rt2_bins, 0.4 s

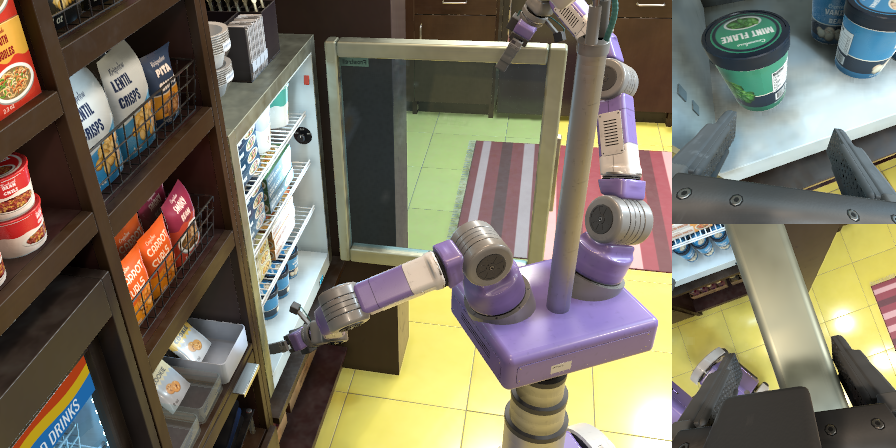R 543 -143 718, 34 31 -89, 75 -66 6, 94. L 395 587 53, 62 55 -56, 55 -81 -19, 92. Camera -1139 789 1437, 81 -20 -55, -28 -96 -6

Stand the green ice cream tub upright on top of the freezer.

0 128 128 128 128 128 128 0 132 133 125 129 122 135 5
